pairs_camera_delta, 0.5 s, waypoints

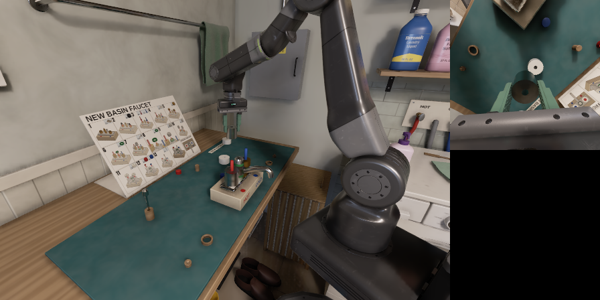R 28 -88 851, 0 91 42, -97 10 -22, 44. Base. Camera 441, 0 -91 -42

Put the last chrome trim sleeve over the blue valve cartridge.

position x=+44 y=+40 z=-168 rotation rx=-0.2 ry=+0.0 rz=-0.1 grip=-10
